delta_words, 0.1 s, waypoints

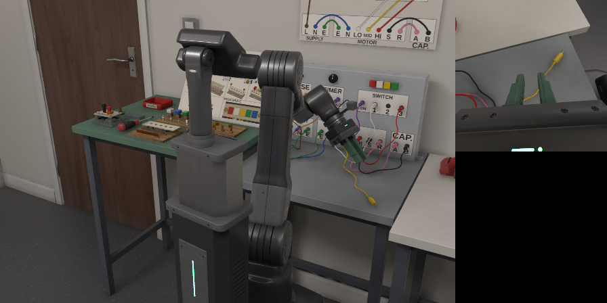R 400 571 1320, 52 71 -47, -66 0 -75, 21. Base. Camera 671, -1 38 92, 100 2 0

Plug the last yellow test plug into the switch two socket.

R right 1 down 6 near 14 tipnear 1 cw 5 B500500500
